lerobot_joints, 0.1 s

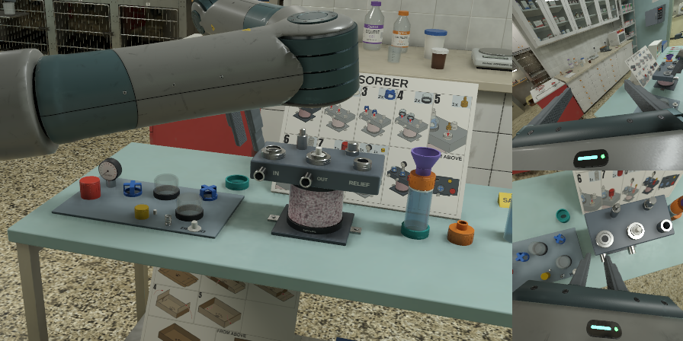R joints 107 61 -100 114 -100 83 68, 622 -374 194, 33 -9 -94, -25 -97 1, 32. L joints 57 35 -10 138 -124 89 19, 602 182 443, 83 -51 -20, -55 -82 -17, 128. Torso joints 673. Base. Camera -390 -825 575, 85 37 -37, 41 -91 3
{"right_j1.pos": 106.6, "right_j2.pos": 60.5, "right_j3.pos": -100.3, "right_j4.pos": 113.8, "right_j5.pos": -100.1, "right_j6.pos": 83.1, "right_j7.pos": 68.0, "right_grip.pos": 25, "left_j1.pos": 57.0, "left_j2.pos": 35.3, "left_j3.pos": -9.9, "left_j4.pos": 138.0, "left_j5.pos": -124.4, "left_j6.pos": 88.7, "left_j7.pos": 19.4, "left_grip.pos": 100, "t1.pos": 673.0, "forward.pos": 0.0, "left.pos": 0.0, "turn_left.pos": 0.0}

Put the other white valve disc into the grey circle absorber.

{"right_j1.pos": 104.5, "right_j2.pos": 58.0, "right_j3.pos": -101.5, "right_j4.pos": 121.6, "right_j5.pos": -102.6, "right_j6.pos": 81.5, "right_j7.pos": 75.5, "right_grip.pos": 25, "left_j1.pos": 56.7, "left_j2.pos": 35.3, "left_j3.pos": -9.9, "left_j4.pos": 138.0, "left_j5.pos": -124.5, "left_j6.pos": 88.6, "left_j7.pos": 19.4, "left_grip.pos": 100, "t1.pos": 674.1, "forward.pos": -0.1, "left.pos": 0.0, "turn_left.pos": 0.0}
